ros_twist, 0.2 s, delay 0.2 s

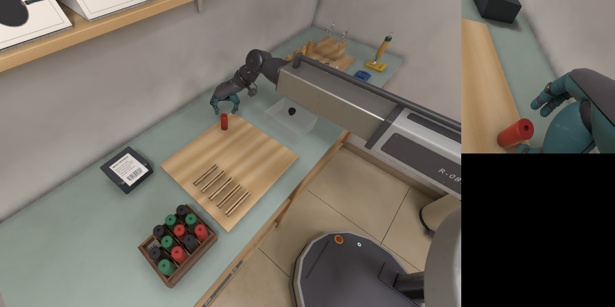R 873 33 962, 0 0 -100, 79 61 0, 47, tips 15 16 122, 24 78 123, 6 78 123, -8 31 78, -18 32 70. Base. Camera 438 480 1538, 39 -43 -81, -74 -67 0

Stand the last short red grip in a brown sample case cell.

twist: {linear: {x: -0.001, y: 0.000, z: -0.046}, angular: {x: 0.00, y: 0.00, z: 0.00}}
gripper: {position: 0.023}
thumb: {thumb_x: 0.000, thumb_y: 0.031, thumb_z: 0.000}
index: {index_x: 0.002, index_y: -0.036, index_z: 0.000}
middle: {middle_x: 0.000, middle_y: -0.036, middle_z: 0.000}
ring: {ring_x: 0.000, ring_y: 0.000, ring_z: 0.000}
little: {little_x: 0.000, little_y: 0.000, little_z: 0.000}
cmd_vel: {linear: {x: 0.000, y: 0.000}, angular: {z: 0.00}}
